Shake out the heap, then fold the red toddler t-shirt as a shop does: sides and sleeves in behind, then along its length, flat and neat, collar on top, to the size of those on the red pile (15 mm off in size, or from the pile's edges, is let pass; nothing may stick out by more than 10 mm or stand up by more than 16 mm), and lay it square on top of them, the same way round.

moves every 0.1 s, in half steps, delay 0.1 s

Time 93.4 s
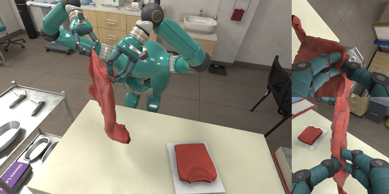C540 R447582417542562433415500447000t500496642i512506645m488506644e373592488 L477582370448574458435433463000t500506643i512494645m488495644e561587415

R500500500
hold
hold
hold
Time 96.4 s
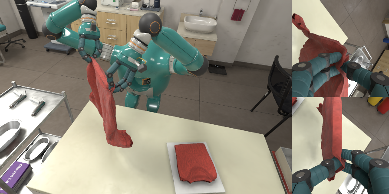C540 R446592418505582443415474455000t500495642i512506645m488506644e383584476 L477591368451581467432441457000t500506643i512494645m488495644e559590413

R502508499
L501502498502500499500
L500500500
hold
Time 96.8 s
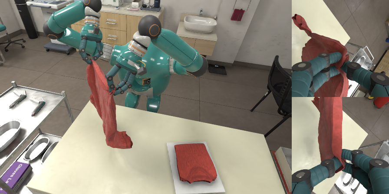C540 R446593418498584446416469456000t500495642i512506645m488506644e387582473 L478593368452582469431443456000t500506643i512494645m488495644e558590412

hold
hold
hold
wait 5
R497500505 L503500497
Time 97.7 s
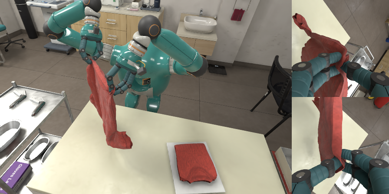C540 R446593418498584446416469456000t500495642i512506645m488506644e387582473 L478593368452582469431443456000t500506643i512494645m488495644e558590412

R496500507 L504502493
R497500505
hold
hold
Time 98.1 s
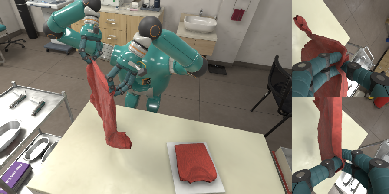C540 R445593419498584446416469456000t500495642i512506645m488506644e386582474 L478593367452582469431443456000t500506643i512494645m488495644e559591412

hold
R488488495 L490488493
R478476488 L480476487
R475472486 L475472486
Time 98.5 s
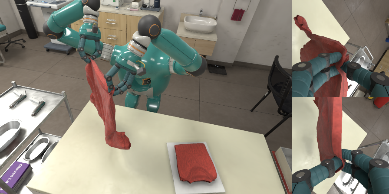C540 R444592418498584446416469456000t500495642i512506645m488506644e386582474 L477592366452582469431443456000t500506643i512494645m488495644e557590413

R475472486 L475472484
R477472486501500502500 L477472484
R477472486 L477472484
R475472486 L475472484
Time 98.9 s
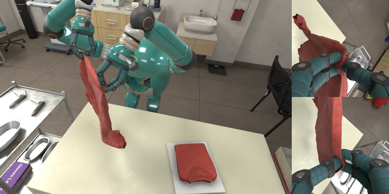C540 R439586415498584446416469456000t500495642i512506645m488506644e386582474 L471585362452582469431443456000t500506643i512494645m488495644e546585416

R475472486 L473472485
R477472486e505490505 L478478488
R475472486 L488488493e413476558
R477472486 Le441486542
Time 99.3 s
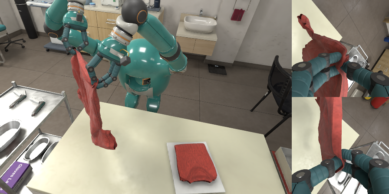C540 R433579411498584446416469456000t500495642i512506645m488506644e388580474 L466580360452582469430443456000t500506643i512494645m488495644e529580425

R483480490
R495492495
hold
R500500500
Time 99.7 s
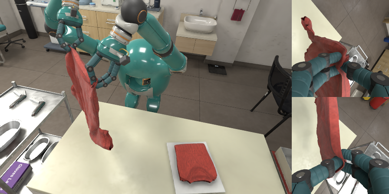C540 R430576410497584446416469456000t500495642i512506645m488506644e389579474 L467580360452582469431443456000t500506643i512494645m488495644e522578430

hold
hold
hold
hold
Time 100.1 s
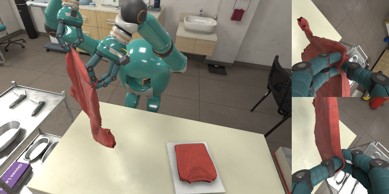C540 R430576410497584446416469456000t500495642i512506645m488506644e389579474 L467580360452582469431443456000t500506643i512494645m488495644e522578430

hold
hold
hold
hold
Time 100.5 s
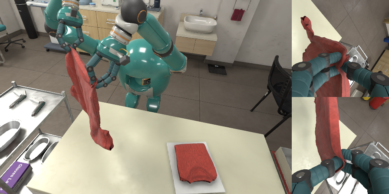C540 R430576410497584446416469456000t500495642i512506645m488506644e389579474 L466580360452582469431443456000t500506643i512494645m488495644e522578430

hold
hold
hold
hold
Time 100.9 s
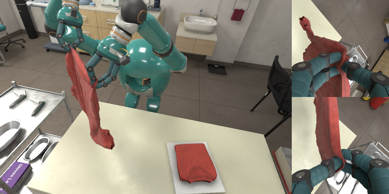C540 R430576410497584446416469456000t500495642i512506645m488506644e389579474 L467580360452582469431443456000t500506643i512494645m488495644e522578430

hold
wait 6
R505508505 L504504499e539506468
R513516509 L511510503e581520442
R517518510 L519516507e584524445
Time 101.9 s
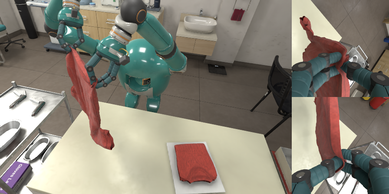C540 R431577410497584446416469456000t500495642i512506645m488506644e389580474 L467580360452582469431443456000t500506643i512494645m488495644e525579427

R517518510 L519516509
R516518512 L513516511
R514518513 L513516509
R515518510 L515514508
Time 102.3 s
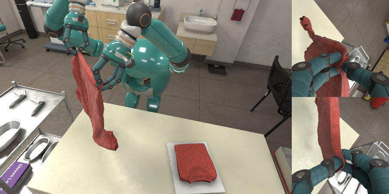C540 R435581412497584446416469456000t500495642i512506645m488506644e387580474 L470584362452582469431443456000t500506643i512494645m488495644e540583418

R517518510 L514514506
R515518510 L512514507
R513518511 L512514507
R515518510 L515514508
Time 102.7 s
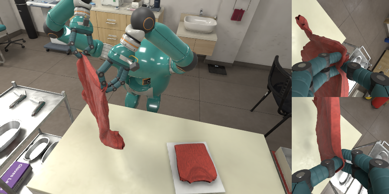C540 R438585415497584446416469456000t500495642i512506645m488506644e387581474 L473587363452582469431443456000t500506643i512494645m488495644e547586415

R518518512 L515514508
R518518512 L514516506
R515518510 L512514507
R515518510 L512514507500500500500
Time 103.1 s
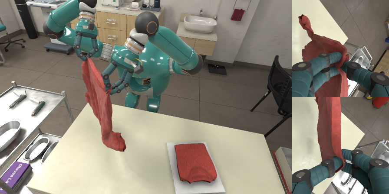C540 R442590417497584446416469456000t500495642i512506645m488506644e386582474 L476591365452582469431443456000t500506643i512494645m488495644e553589413

R515518510 L512514507
R513516511 L512512507
R508508506 L507508504
R502502501
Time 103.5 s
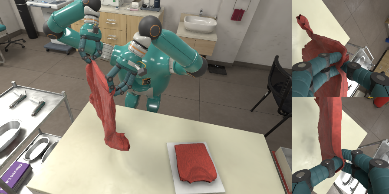C540 R445593419497584446416469456000t500495642i512506645m488506644e386582474 L478593367452582469431443456000t500506643i512494645m488495644e558591412

hold
hold
hold
R558440536e548452495 L558442536
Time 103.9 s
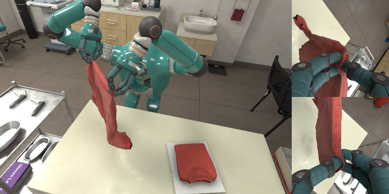C540 R445593419497584446416469456000t500495642i512506645m488506644e386582474 L478594367452582469431443456000t500506643i512494645m488495644e559591412

R606392566e595414490 L608392565
R587416556 L588416554
R521482515 L521484515
R435560460 L435560460
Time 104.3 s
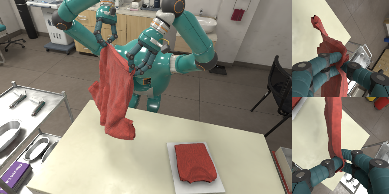C540 R462578429497584446416468456000t500495642i512506645m488506644e400570472 L495578377451581469431442456000t500506643i512494645m488495644e567585417

R389606432 L389604430
R420578452 L419580450
R483516492 L485516492
R563440538498500501500e546454495 L565438538
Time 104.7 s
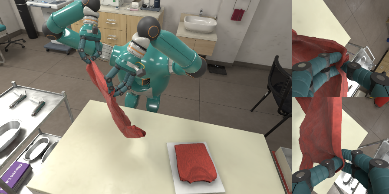C540 R444594419498584446416470456000t500495642i512506645m488506644e387582473 L477594366452582470430443456000t500506643i512494645m488495644e558591412

R606396566e591416491 L608396565
R579422550 L581422550
R516484512 L518482512
R437558460 L437558460
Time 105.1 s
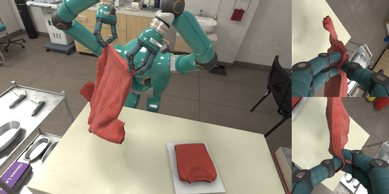C540 R461578429497584445416468456000t500495642i512506645m488506644e400570472 L494578377451581469431442456000t500506643i512494645m488495644e567585417

R394604433 L392604433
R420578452 L421580450
R473526487 L475526484
hold
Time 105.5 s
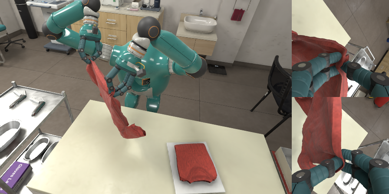C540 R444594418498584446415470456000t500495642i512506645m488506644e386582473 L477594366452582469430443456000t500506643i512494645m488495644e558591412

hold
hold
hold
hold
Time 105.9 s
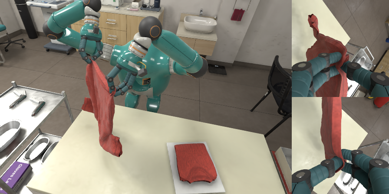C540 R445593419498584446416469456000t500495642i512506645m488506644e386582474 L478594367452582469431443456000t500506643i512494645m488495644e559591412

hold
hold
hold
hold
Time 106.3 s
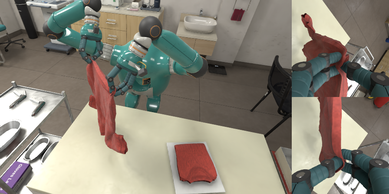C540 R445593419498584446416469456000t500495642i512506645m488506644e386582474 L478594367452582469431443456000t500506643i512494645m488495644e559591412

hold
hold
hold
R499500502499502498500 L494500500498502501500
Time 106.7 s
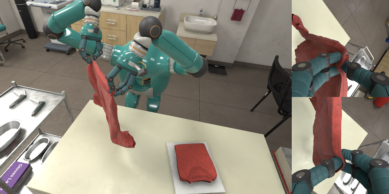C540 R445593419498584446416469456000t500495642i512506645m488506644e386582474 L478594367452582469431443456000t500506643i512494645m488495644e559591412

R491500513501510489500 L468500503490510503500
R482502526502518479500 L437502505483520505500
R478504531501522475500 L423504507479524506500
R478506531501522475500 L421506508479524506500
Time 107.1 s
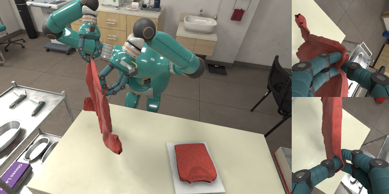C540 R443594423502584446409479464000t500495642i512506645m488506644e384584476 L469594367447578467428438469000t500506643i512494645m488495644e555592411

R481506528503522474500e474514539 L425508507479524506500
R482506524503522474500e474514541 L427508506479524506500
R481508522503522474500 L426508509479524506500
R480510518506522476500 L424508511479522506500
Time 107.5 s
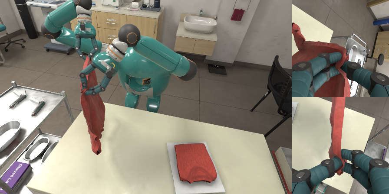C540 R439595428509584447402498480000t500496642i512506645m488505644e377587485 L452595369438570466427432493000t500506643i512494645m488495644e547595411

R479514514507520475500 L418514511481522505500
R481516514509518473500 L412518513482520503500
R480520512511518474500 L411522515482518503500
R480522512511520474500 L415524516482518503500
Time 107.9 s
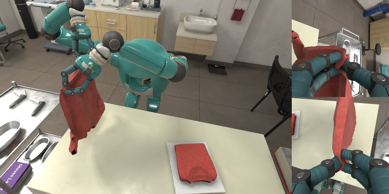C540 R435598432518585450402519496000t500496642i512506645m488505644e372592492 L433598372430564467429431515000t500506643i512494645m488495644e537598411

R486526508511520474500 L430528511482520503500
R489530505512518476500 L450530508482518503500
R502534501512510484500 L482534501490512501500
R516538498512506497500 L507538496498508499500
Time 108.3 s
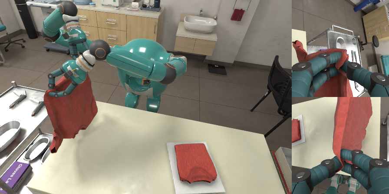C540 R432604433527585454407536512000t500496642i512506645m488505644e368597498 L419604374425559469434433533000t500506643i512494645m488495644e527602412

R535546492514502504500 L533546491501504498500
R551552488515500508500 L550552486503502497500
R562556483513500509500e523480442 L562556483505500495500
R568558483513500509500e529478435 L568558483505500495500
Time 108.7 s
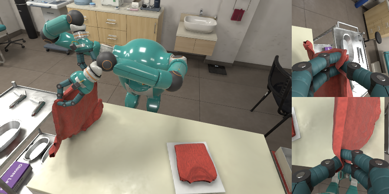C540 R440615431524590463406531516000t500496642i512506645m488505644e370597492 L427615372426561472433434534000t500506643i512494645m488495644e535608408

R568558485513500509500 L568558485505502495500
R564556484512500507500 L566558483507502494500
R560554485510500506500 L562554484507500494500
R557552488508500506500 L556552486505500495500
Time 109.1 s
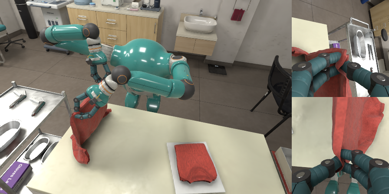C540 R455628428518594472405524519000t500496642i512506645m488505644e377593477 L442628369428565475431436532000t500506643i512494645m488495644e549616404

R555552489508500506500 L554552487503502495500
R556552486507500504500e542498444 L556552486502502493500
R556552486507500504500e549496447 L556552486504500493500
R557548488507498504500 L554550487505500495500e544516502
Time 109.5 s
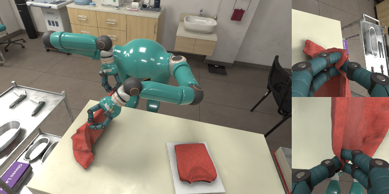C540 R467640425514597478404518521000t500496642i512506645m488505644e387592463 L454640366431569477428438531000t500506643i512494645m488495644e560622403

R556548486510498506500 L556550484503500495500
R558550486510500506500 L556550484502500493500
R558550486507500504500 L556550486502500493500
R557550488507500504500 L556548486505500495500
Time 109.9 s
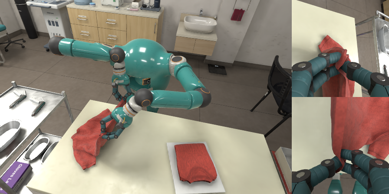C540 R480651422510598485403513521000t500496642i512506645m488505644e400593451 L467651363434572479425441530000t500506643i512494645m488495644e570627404

R557550488507500504500 L556548486505500495500
R558548486505500503500 L556548486502502493500
R558548486505500503500e564514467 L556548484502502493500
R561546487505500503500e565514471 L556548484504500493500
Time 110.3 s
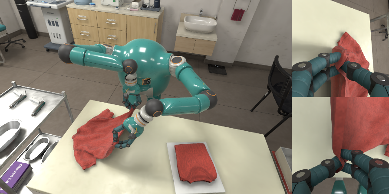C540 R492662419506599490403508522000t500496642i512506645m488505644e413598441 L480662360437576481423443529000t500506643i512494645m488495644e579631406

R561546487505500503500 L558548486
R561546487 L560548485503500495500
R561546487502500501500 L560546485504500493500
R561546487505500503500 L558546486504500493500
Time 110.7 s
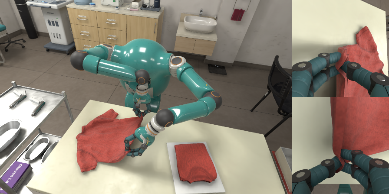C540 R506673416504600493403506522000t500496642i512506645m488505644e428602434 L493673357441579483420446527000t500506643i512494645m488495644e587635409

R560544485 L558544486503500495500
R562544484502500501500 L562544483501500496500
R563542486 L562542483
R559538487 L556540486501500498500
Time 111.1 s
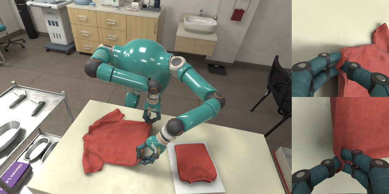C540 R519683413502600496403503522000t500496642i512506645m488505644e444610431 L506683354444581485418449527000t500506643i512494645m488495644e594638412

R535524492 L535524492
R512508497
hold
hold
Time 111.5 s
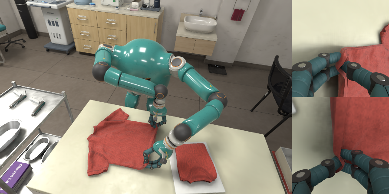C540 R526687412502600496403503522000t500496642i512506645m488505644e452614430 L513687353445582485418449526000t500506643i512494645m488495644e598640414

hold
R512508499 L508508498
R520514498 L515514496
R516512499 L513512494
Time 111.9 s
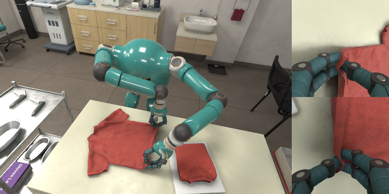C540 R527688412503600496403503522000t500496642i512506645m488505644e453615430 L514688352445582485418449526000t500506643i512494645m488495644e598640414

hold
R500500500 L500500500
hold
hold
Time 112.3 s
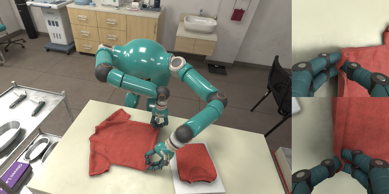C540 R529689411502600496403503522000t500496642i512506645m488505644e455616431 L515689352445582485418449526000t500506643i512494645m488495644e598641415

R502500499t500514493i500487494m500488495 L502500499t500484491i500513494m500512494
R504500499t500501500i500498499m500499500 L504500499t500498499i500501499m500501499
R506500500t500491503i500506501m500507502 L506500498t500507503i500493502m500493502
R506498500t500489503i500507501m500509502 L506500498t500510503i500491502m500491502
R504498499t500487503i500510501m500511502 L506500498t500512502i500490501m500489502e499492498
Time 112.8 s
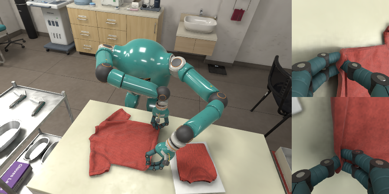C540 R529689411503600496403503522000t500493643i512508646m488507645e456616431 L516689352445582485418449526000t500508644i512492646m488493645e599641415

R503500497t500493501i500506501m500506501 L506500498t500507501i500495501m500494501
R504500499t500495500i500505500m500505500 L506498498t500505500i500495500m500495500
R506500498i500503500m500503500 L506500500t500503500i500496500m500496500
R506500498t500496500i500504500m500505500 L506500500t500504500i500495500m500496500
